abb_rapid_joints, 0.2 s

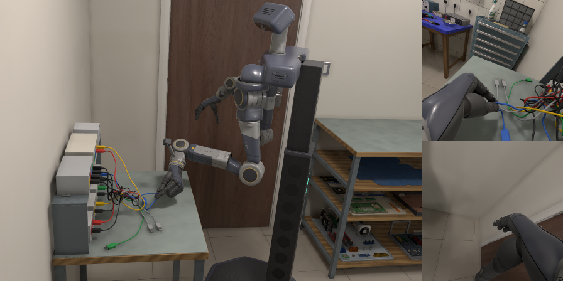R joints 27 5 -3 128 14 -98 -17, 390 -279 134, 0 0 -100, 100 0 0, 96, tips 15 -12 123, 21 106 124, 4 106 125, -13 107 122, -28 104 102. L joints -45 -7 48 99 -58 -98 157, 336 455 59, 45 68 -58, 84 -55 0, 0, tips 13 -42 126, 17 -51 125, 6 -45 63, -10 -43 56, -22 -42 51. Torso joints 662. Base. Camera -224 1760 834, 26 -90 -36, -95 -30 8
T_ROB_R: MoveAbsJ [26.8,5.1,-3.4,128.0,14.4,-98.0,-16.8], vmax, fine, tool0;
T_ROB_R: g_MoveTo 96.0;
T_ROB_R: Set_thumb [14.9,-12.0,123.1];
T_ROB_R: Set_index [21.1,105.7,124.2];
T_ROB_R: Set_middle [4.0,106.3,125.3];
T_ROB_R: Set_ring [-12.5,106.7,121.6];
T_ROB_R: Set_little [-28.2,104.4,102.2];
T_ROB_L: MoveAbsJ [-45.0,-6.8,47.8,98.6,-57.9,-98.2,156.7], vmax, fine, tool0;
T_ROB_L: g_MoveTo 0.0;
T_ROB_L: Set_thumb [13.0,-42.3,125.6];
T_ROB_L: Set_index [16.6,-51.1,125.5];
T_ROB_L: Set_middle [6.4,-45.3,62.8];
T_ROB_L: Set_ring [-9.9,-42.8,55.8];
T_ROB_L: Set_little [-22.1,-42.1,50.7];
Set_torso [661.7];
Set_base [0.0,0.0,0.0];

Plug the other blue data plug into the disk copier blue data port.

T_ROB_R: MoveAbsJ [26.8,5.1,-3.4,127.9,14.4,-97.9,-16.8], vmax, fine, tool0;
T_ROB_L: MoveAbsJ [-45.0,-7.9,47.4,99.1,-56.8,-98.1,156.4], vmax, fine, tool0;
T_ROB_L: Set_thumb [15.6,-55.1,121.3];
T_ROB_L: Set_index [18.8,-38.7,120.6];
T_ROB_L: Set_middle [6.4,-45.3,62.5];
T_ROB_L: Set_ring [-10.0,-43.1,56.3];
T_ROB_L: Set_little [-21.8,-42.2,50.7];
